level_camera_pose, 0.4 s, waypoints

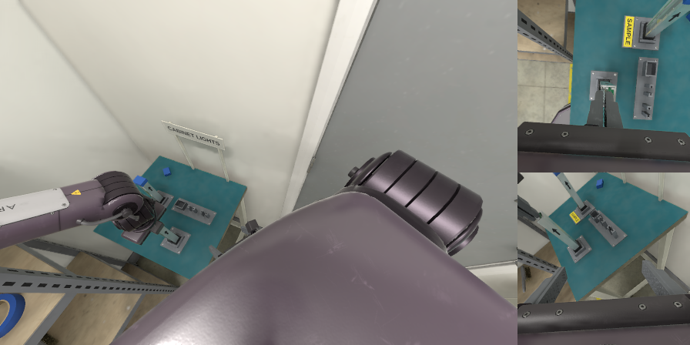R -93 611 148, -63 63 46, 74 32 59, 110. L -338 593 181, -28 95 13, 38 -1 92, 2. Base. Head -39 56. Camera 793, 0 83 55, 100 0 0
R477653287437563546574532559110 L415648295472595513538499592002 B500500500 E500500

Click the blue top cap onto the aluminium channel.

L415648295472595513538499592014
